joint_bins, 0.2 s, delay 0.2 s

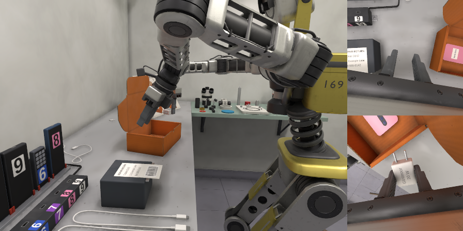R joints 86 47 -90 88 87 -87 -26, 496 -256 120, 0 -1 -100, 92 -40 0, 37. L joints 113 38 -118 121 68 -69 85, 461 141 169, 49 5 -87, -3 -100 -8, 32. Torso joints 387. Base. Camera 179 787 354, 27 -94 -23, -96 -28 2

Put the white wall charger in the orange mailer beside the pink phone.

125 104 129 116 125 129 114 80 128 128 128 128 128 128 128 75 128 128 128 128
